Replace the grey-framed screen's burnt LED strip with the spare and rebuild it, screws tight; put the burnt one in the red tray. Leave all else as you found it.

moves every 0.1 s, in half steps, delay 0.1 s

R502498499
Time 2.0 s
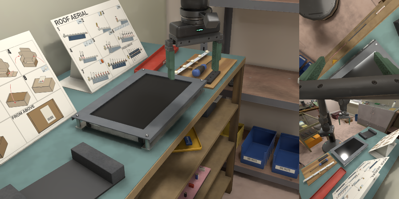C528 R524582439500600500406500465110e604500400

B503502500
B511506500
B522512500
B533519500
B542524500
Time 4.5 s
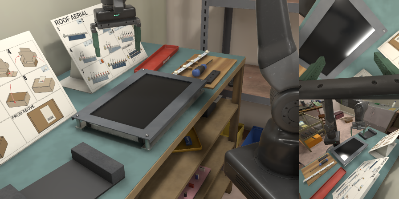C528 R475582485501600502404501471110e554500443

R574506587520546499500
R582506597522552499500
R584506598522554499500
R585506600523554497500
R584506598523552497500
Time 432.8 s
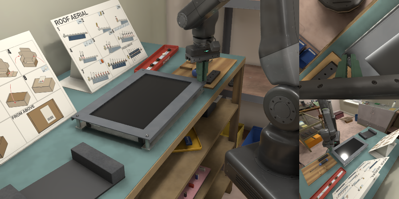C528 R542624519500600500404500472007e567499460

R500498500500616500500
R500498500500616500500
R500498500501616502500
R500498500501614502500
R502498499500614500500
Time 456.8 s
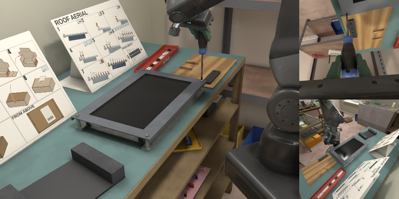C528 R543585520542576549424501564032e577495440

R504504498500538500500
R504504498500538500500
R504504498500538500500
R504504498500530500500
R504504498500522500500
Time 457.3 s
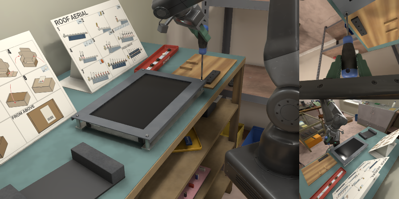C528 R543585520555576533448501585032e569496446

R504504498500514500500
hold
hold
R502496499500498500500
R502488499498490501500
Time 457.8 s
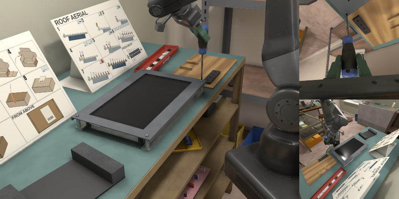C528 R543585520558576528455501589032e567497448

R504474503498488501500
R506466511497486504500
R516476542489466508500
R526490570480444513500
R528500582479434516500
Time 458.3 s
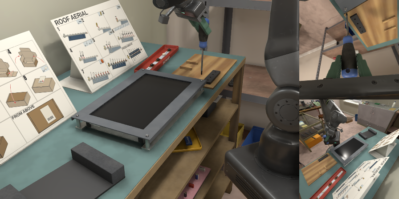C528 R544580524550580534441503581032e573495445

R523504581479434516500
R516508585477432517500
R509510588475428516500
R497512588473428510500
R483514586472428503500
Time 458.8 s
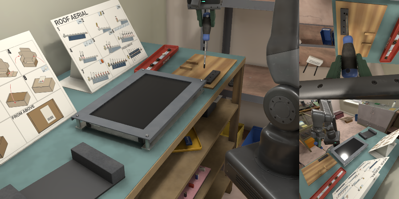C528 R549582547514593534404504529032e577495449

R468518581471428497500
R462520573471428493500
R459520558473430492500
R458520548475432491500
R456522537476432488500
